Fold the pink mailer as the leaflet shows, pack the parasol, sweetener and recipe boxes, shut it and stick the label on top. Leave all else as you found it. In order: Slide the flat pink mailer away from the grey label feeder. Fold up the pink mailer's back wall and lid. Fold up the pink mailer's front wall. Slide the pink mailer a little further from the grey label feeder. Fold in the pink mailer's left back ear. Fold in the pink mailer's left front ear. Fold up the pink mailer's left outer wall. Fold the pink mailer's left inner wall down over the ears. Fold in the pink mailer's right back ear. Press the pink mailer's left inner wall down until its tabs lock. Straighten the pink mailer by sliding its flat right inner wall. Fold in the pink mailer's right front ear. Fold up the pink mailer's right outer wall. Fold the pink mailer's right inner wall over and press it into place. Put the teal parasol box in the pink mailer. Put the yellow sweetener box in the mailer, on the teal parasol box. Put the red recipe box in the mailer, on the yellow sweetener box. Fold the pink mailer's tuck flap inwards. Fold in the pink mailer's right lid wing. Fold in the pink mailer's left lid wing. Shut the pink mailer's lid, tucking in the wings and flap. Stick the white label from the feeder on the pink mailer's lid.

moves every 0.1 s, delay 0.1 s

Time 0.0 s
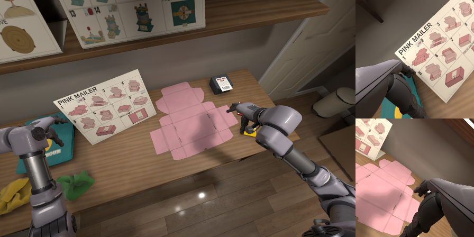C562 R565639317500600500472500596096t515488623i526605624m505606625r484606622l460602603e624621238 L365645306500600500528500404096t515512623i526395624m505394625r484394622l460398603e403632218 E483562

hold
R503501512499499498500 L512498500498504500500
R506502529497496495500 L530496500495510499500
R500504536495492494500 L541494500494514498500
R489507531494489495500 L544494499493516498500
R478510522493486497500 L543497496493517498500
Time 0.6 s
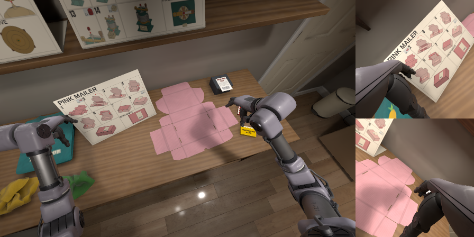C562 R566641328506600495465507593096t515488623i526605624m505606625r484606622l460602603e610632246 L377643305501600494514493401096t515512623i526395624m505394625r484394622l460398603e407634221 E483562

R472510516493485498500 L542499496494517498500
R469508513494485499500 L542503495494517498500
R468507510495485500500 L540506494494517498500
R467506507496485501500 L539508492495517498500
R467505506496485501500 L538509492496517498500
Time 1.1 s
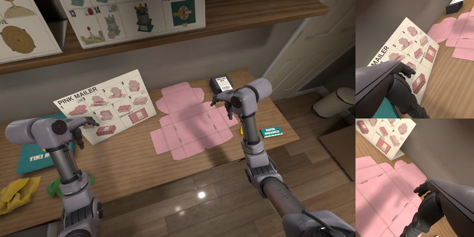C562 R549645336510598485439518577096t515488623i526605624m505606625r484606622l460602603e573641262 L400644302499598483480483403096t515512623i526395624m505394625r484394622l460398603e422638228 E483562

R467503505497484501500 L528508493497513498500
R466501504497484501500 L513503497
R475500502498489501500 L502500499499501499500
R487500501 L499500500
R499500500500499500500
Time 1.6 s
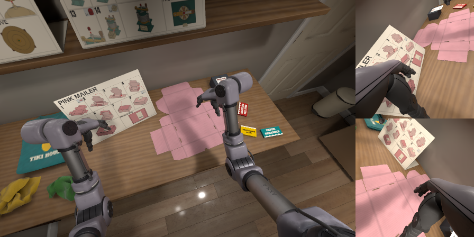C562 R535646337512598484424520561096t515488623i526605624m505606625r484606622l460602603e558640267 L408646300498598480469480407096t515512623i526395624m505394625r484394622l460398603e427640229 E483562

R501500500
hold
B498497501
B494490502
B489479503
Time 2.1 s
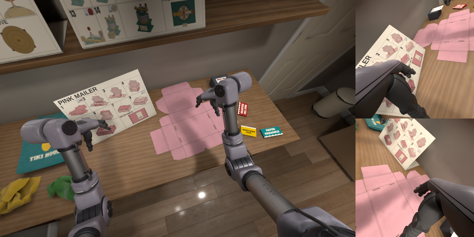C562 R535646337512598484423520561096t515488623i526605624m505606625r484606622l460602603e557640267 L407646300499598480469480407096t515512623i526395624m505394625r484394622l460398603e426640229 E483562

B483469505
B478459507
B474451509
B472446509
B469442510
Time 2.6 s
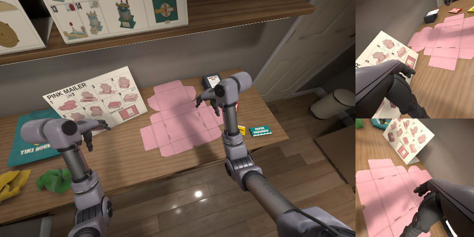C562 R535646337512598484424520561096t515488623i526605624m505606625r484606622l460602603e555640268 L407646300499598480469480407096t515512623i526395624m505394625r484394622l460398603e424640230 E483562

B468440510
B468441510
B469443510
B472447510
B475452508
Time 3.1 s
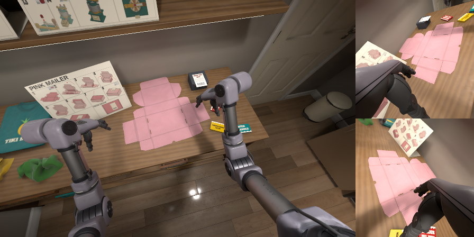C562 R535646337512598484424520561096t515488623i526605624m505606625r484606622l460602603e558640267 L408646300499598480469480407096t515512623i526395624m505394625r484394622l460398603e427640229 E483562

B479461506
B484470505
B489481504
B495491502
R498500500
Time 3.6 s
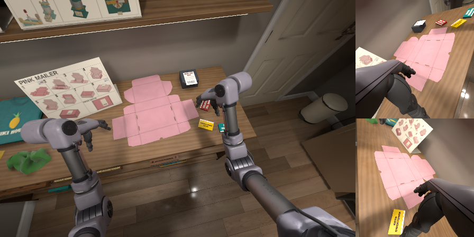C562 R535646337512598484424520561096t515488623i526605624m505606625r484606622l460602603e557640267 L408646300499598480469480407096t515512623i526395624m505394625r484394622l460398603e426640229 E483562

hold
hold
hold
hold
hold
R500501500 L500501500
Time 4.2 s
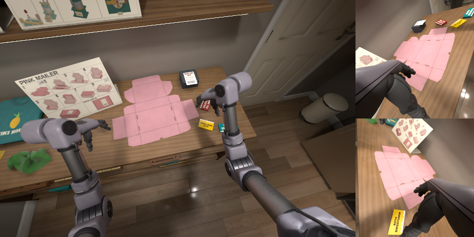C562 R535646337512598484424520561096t515488623i526605624m505606625r484606622l460602603e558640267 L408646300499598480469480407096t515512623i526395624m505394625r484394622l460398603e427640229 E483562

R500506500e500506500 L500506500e500506500
R500514500e500514500 L500514500e500514500
R500521499e500521500 L500521499e500521500
R500526500e500524498 L500526500e501524498
R500527500e500524498 L500527500e501524498
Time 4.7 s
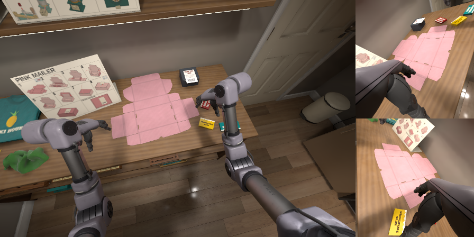C562 R535647337512598484424520561096t515488623i526605624m505606625r484606622l460602603e558639267 L408647300499598480469480407096t515512623i526395624m505394625r484394622l460398603e427639228 E483562

R500524500e500523499 L500524500e501523499
R500522500e500522500 L500522500e500522500
R500522500e500522500 L500522500e500522500
R500521500e500521500 L500521500e500521500
R500521500e500521500 L500521500e500521500
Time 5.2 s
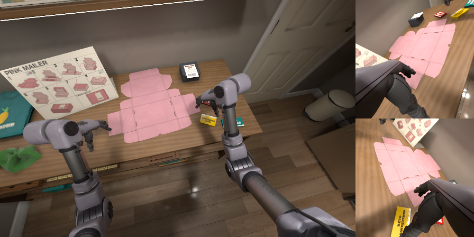C562 R535648337512598484424520561096t515488623i526605624m505606625r484606622l460602603e558639266 L408648300499598480469480407096t515512623i526395624m505394625r484394622l460398603e427639228 E483562

R500520500e500521501 L500520500e500521501
R500516500e500520502 L500516500e499520502
R500509500e500514503 L500509500e499514503
hold
R500500501 L500500501
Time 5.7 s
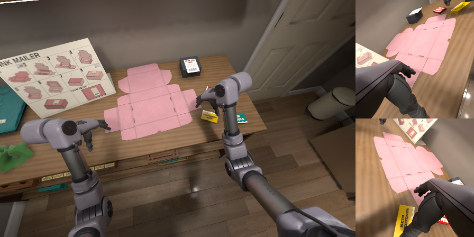C562 R535646337512598484424520561096t515488623i526605624m505606625r484606622l460602603e558639267 L408646300499598480469480407096t515512623i526395624m505394625r484394622l460398603e427639229 E483562

hold
hold
hold
E510504
E532512
E556521
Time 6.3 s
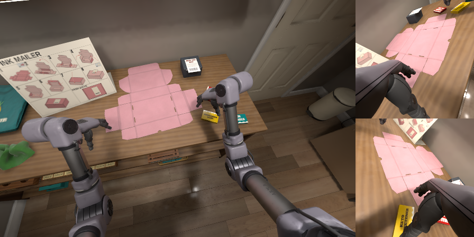C563 R537646337512598483425520563096t515488623i526605624m505606625r484606622l460602603e558639266 L409646302498598480467480408096t515512623i526395624m505394625r484394622l460398603e427639230 E484563

E566525
E554520
hold
hold
hold
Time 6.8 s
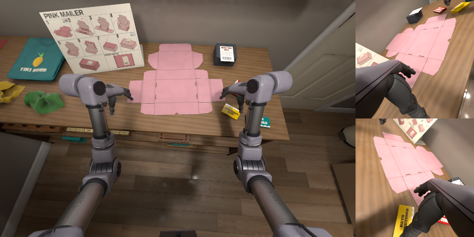C568 R563644324507598481444520580096t515488623i526605624m505606625r484606622l460602603e565638251 L430644324493598481444480419096t515512623i526395624m505394625r484394622l460398603e429638251 E500569

hold
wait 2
R498505517 L502505517
R497510535 L503511535
R496512546500500499500 L505512546500500501500
R496512546500500499500 L505512546500500501500
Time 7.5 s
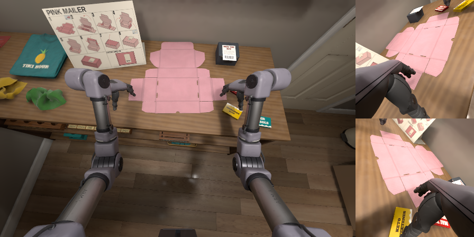C568 R563647333507598480444520581096t515488623i526605624m505606625r484606622l460602603e562633258 L432647334493598480444480420096t515512623i526395624m505394625r484394622l460398603e433633258 E500569

R496513543 L505513542
R495513543500499499500 L505513542500500501500
R495513545 L505513544500500501500
R496511544500500499500 L505511544
R497510537 L504511537
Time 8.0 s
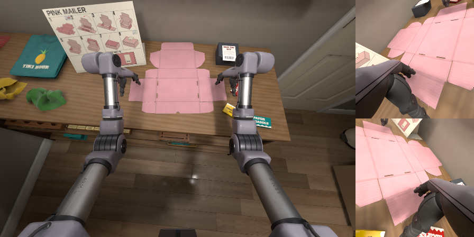C568 R561653354508597478444522580096t515488623i526605624m505606625r484606622l460602603e558621270 L434653354492597478444478420096t515512623i526395624m505394625r484394622l460398603e437621271 E500569

R497509531 L504509532501500501500
R497508527 L503508527
R498508519 L502508518
R499509509 L501510508
R500512500 L501512501
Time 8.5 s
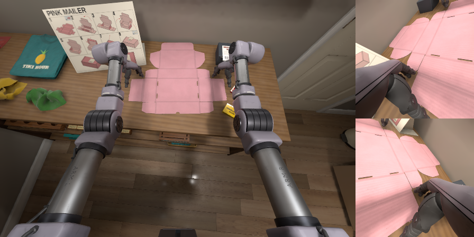C568 R560658369508597478444523580096t515488623i526605624m505606625r484606622l460602603e556599283 L435658369491597478444477420096t515512623i526395624m505394625r484394622l460398603e439601283 E500569

R500512499 L500512499500500500500
R501511498 L500512498
Rm500504501 Lm500495501
Rm500506501 L498510493m500493501
Rm500507501 Lm500491501
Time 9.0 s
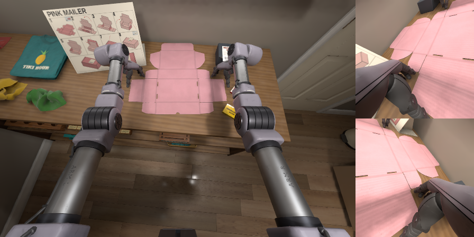C568 R559660371508598481443520580096t515488623i526605624m505602625r484606622l460602603e556599284 L436660371492598481443480420096t515512623i526395624m505400625r484394622l460398603e439599284 E500569

Rm500508501 Lm500490501
Rm500509500 Lm500489500
R500507493m500511500 L499508492m500487500
R498505491m500512500 L501506491m500486500
R496503490m500512499 L503504490m500486499
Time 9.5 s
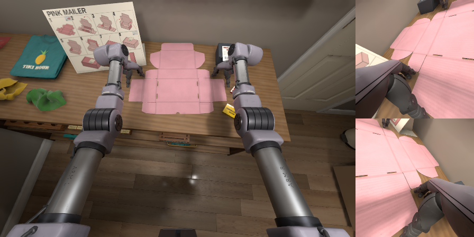C568 R559660371508598482443519580096t515488623i526605624m505602625r484606622l460602603e556600283 L436660371492598482443481420096t515512623i526395624m505399625r484394622l460398603e439601283 E500569

R493502490m500511499 L504503490m500487499
R490502487497501499500 L499504491497501501500m500490498
R486503484497502499500 L492504494497503501500
R485503481498503500500m500499500 L488504495497504500500m500498499
R486503479498504500500m500497500 L487503497497504501500m500501501
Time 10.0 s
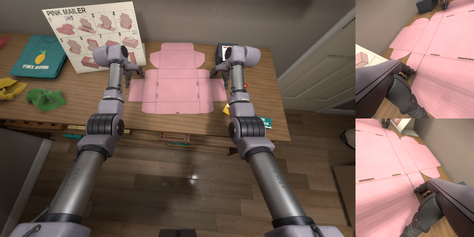C568 R556659366508598480446521581096t515488623i526605624m505615624r484606622l460602603e553609279 L435659369491598481443479421096t515512623i526395624m505385624r484394622l460398603e438605281 E500569

R489503477498505500500m500495501 L489503497498504501500m500505502
R492503477498505500500m500494501 L492503498498505501500m500508503
R493502477498505500500m500493501 L493504498498505501500m500510503
R493502477498505500500m500493501 L494504498498505501500m500511503
R494502479498505500500m500494501 L494504497499504501500m500512502
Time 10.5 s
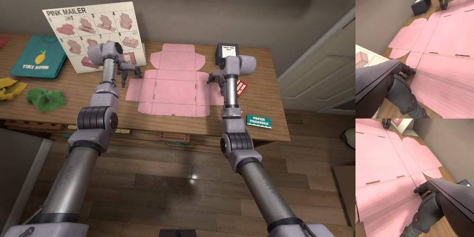C568 R550659356506598479453521586096t515488623i526605624m505610625r484606622l460602603e549623269 L431659369490598481436479426096t515512623i526395624m505384624r484394622l460398603e436597284 E500569

R494502481498504500500 L495504496500503501500m500514502
R495502485498503500500 L497504495499502501500m500512502
R496502488499502500500m500497501 L498503496499502501500m500509501
L498503497m500506501
R499502496
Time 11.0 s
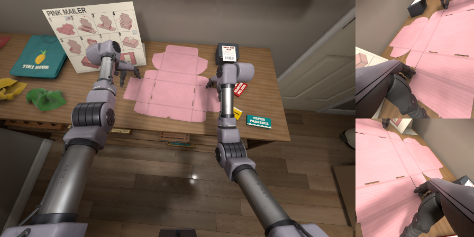C568 R547659348505598479459521589096t515488623i526605624m505606625r484606622l460602603e546630262 L429660369488598483432480430096t515512623i526395624m505397626r484394622l460398603e435595285 E500569

Rm500498501 Lm500501501
Lm500500501
Rm500499500 Lm500499500
Lm500498500
R497503497 L496503496m500497500
R493502497 L493503496m500496500
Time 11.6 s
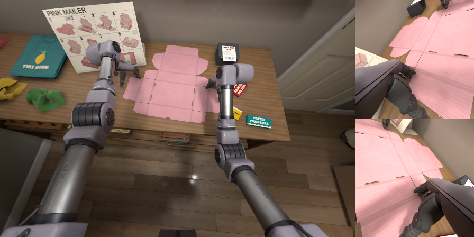C568 R547660347505598479459521589096t515488623i526605624m505605625r484606622l460602603e545630261 L429660369488598483431479430096t515512623i526394624m505398626r484394622l460398603e434595285 E500569

R490502496 L490503495m500496500
R489502496m500500501 L488503495m500497500
R492502489m500501500 L490503489
R494502481m500502500 L493503480
R495503474 L495504472
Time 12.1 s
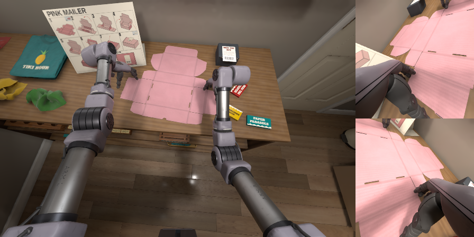C568 R543659344505598479459521589096t515488623i526605624m505606625r484606622l460602603e542631260 L425660366488598483431480430096t515512623i526394624m505392625r484394622l460398603e432599283 E500569

R495502471m500501500 L495504469m500502501
R495502470 L494503469
R494502469498500500500m500499501 L494503467m500504501
R495502470 L495503468
R496503471497499502500m500497501 L495503469m500504501
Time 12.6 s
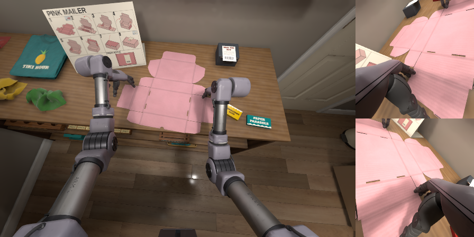C568 R541659331504598479459521589096t515488623i526605624m505608625r484606622l460602603e538638249 L422660352488598484431480430096t515512623i526394624m505392625r484394622l460398603e428621270 E500569

R497503473496498503500 L496503472
R498503476496497504500m500496501 L496503475
R498504479496497504500m500496501 L496503478m500503500
R499504483496498503500m500495501 L497503481
R499504488497498502500 L498503487
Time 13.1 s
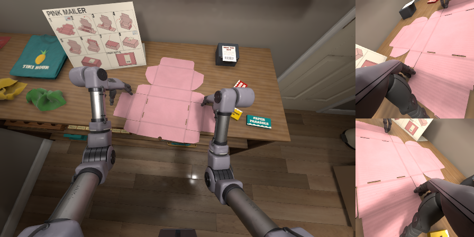C568 R539659319499597477455521587096t515488623i526605624m505608625r484606622l460602603e537642241 L420660340488598483431480430096t515512623i526394624m505394625r484394622l460398603e424631259 E500569

hold
R500504496m500495501 L499503496m500502501
hold
Rm500495502
R500494496498500500500 L499493497
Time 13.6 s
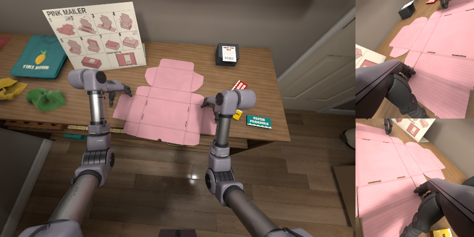C568 R539659318498597476454520586096t515488623i526605624m505607625r484606622l460602603e537643240 L420660338488598483431480430096t515512623i526394624m505394625r484394622l460398603e423632257 E500569

R500473496501501500500 L499473497
R505466501505499501500m500498500 L503465495502502499500m500500501
R514482511510495503500m500503499 L511480490507505496500m500498500
R523502512512491504500 L520501479509508493500
R527509508513490505500m500503499 L524508471510510492500m500499499
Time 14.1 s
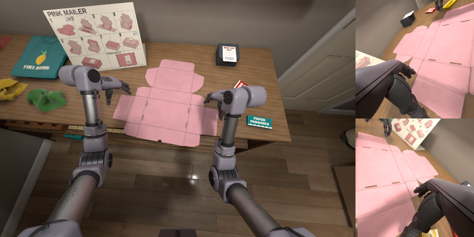C568 R542651320496599485450511586096t515488623i526605624m505604626r484606622l460602603e541643242 L423650335491599489428486432096t515512623i526394624m505395626r484394622l460398603e421632256 E500569

R525506507513490506500 L525506470511510492500
R524503506513490508500 L526503470510510491500
R525501502514490509500 L528503466509510490500
R525499497514491510500 L530503463509510490500
R524496493513493512500 L529503463508510490500
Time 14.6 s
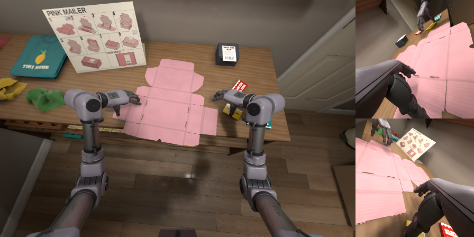C568 R555652323485599507435485574096t515488623i526605624m505606625r484606622l460602603e571645233 L437652320505600508416509446096t515512623i526394624m505394625r484394622l460398603e416642236 E500569

R524493490511495514500 L528502463507510490500
R526490489510497515500 L528500463506509490500
R528488487509499517500 L528499462505509491500
R529487487508502517500 L523499469504507493500
R530486490506506517500 L512500484502504495500
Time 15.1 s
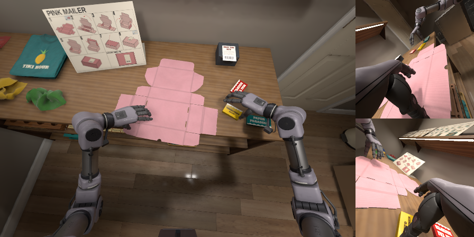C568 R567647318461589523438456565096t515488623i526606624m505606625r484606622l460602603e607632215 L452652301523596518412528463096t515512623i526394624m505394625r484394622l460398603e412647215 E500569

R531487494503510516500
R531489498501513514500 L499500501
R525492500500511510500
R514496500500506505500
hold
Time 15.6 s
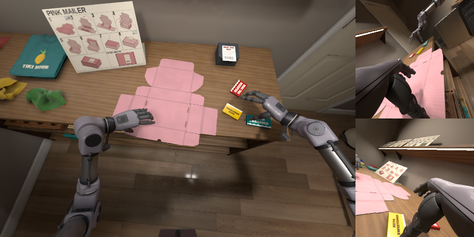C568 R581641316447577535461441571096t515488623i526606624m505606625r484606622l460602603e629605205 L454652298526595518412531465096t515512623i526394624m505394625r484394622l460398603e411647211 E500569

hold
hold
Lt504498501i500498499
Lt530479502i501494497m500493499r500498499
Lt555449491i503477487m500482496r499488496l499496498
Lt553422471i504468480m500466487r498480491l498490493
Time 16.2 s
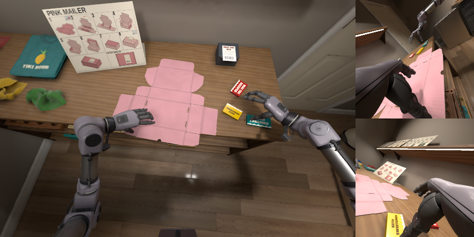C568 R581641316447577535462441571096t515488623i526606624m505606625r484606622l460602603e630604205 L454652298526595518412531465096t525507625i526394624m505392625r484393621l460398603e412647211 E500569

Lt519413455i503470477m500468484r497468480l496484486
Lt485432460i502484486m500475483l496484485
Li501493493m500487489l497488487
Li501496495m500493493r499495494l499494493
Lt493496499i501495494m500497497
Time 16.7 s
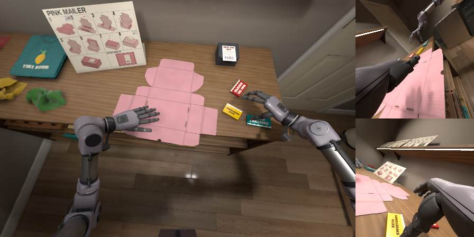C568 R581641316447577535462441571096t515488623i526606624m505606625r484606622l460602603e630604205 L454652298526595518412531465029t563400576i530362603m505349605r480358601l456381589e412647211 E500569

Rt517509501i501508497m500488501r501493501l502492504
Rt517515502i501506497m500485501r501485503l502489505
Rt518530502i501506497m500486501r501485502l503488505 Lt501500500
Rt516532498i501506497m500485499r501485501l503488504
Rt513536493i501506497m500485498r501485500l503488503 Lt499500500
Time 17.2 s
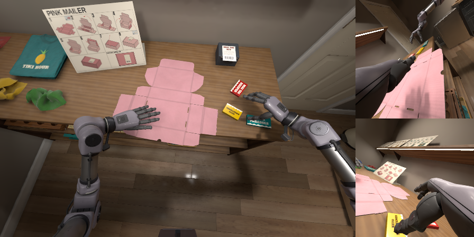C568 R581641316447577535462441571081t533504625i526609623m505592626r485593624l463591608e630604205 L454652298526595518412531465028t556396575i530360601m505346602r480356598l456380589e412647211 E500569

Rt509536488i501506497m500486498r501485499l503487502 Lt497499500
Rt505534484i501506497m500486497r501486498l503487501
Rt501531480m500486496r501486497l503487500 Lt499499500
Rt498527478i501506497m500487495r501486496l503487500
Rt494523478i501506497m500487495r501487496l503488499
